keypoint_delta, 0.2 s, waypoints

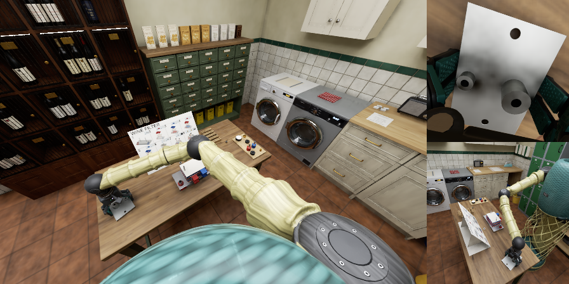R -517 805 322, 0 100 0, -68 0 -73, 100. Base. Camera 813, 0 70 71, 100 0 0

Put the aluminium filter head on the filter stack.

R510470500495500493505500507 B500500500
